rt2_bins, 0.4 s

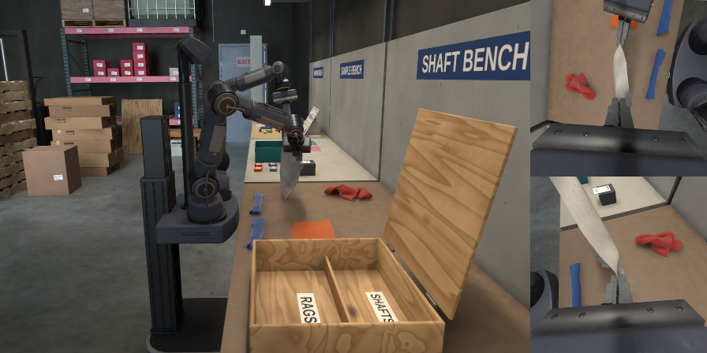R 447 3 1036, 16 70 -70, 98 -22 0, 2. L 409 166 1194, 16 -21 -96, -99 -6 -15, 2. Base. Camera 288 -1751 1374, 1 97 -23, 100 -1 -1

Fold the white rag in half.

0 118 100 143 89 134 148 252 124 123 114 116 136 123 251 128 128 128
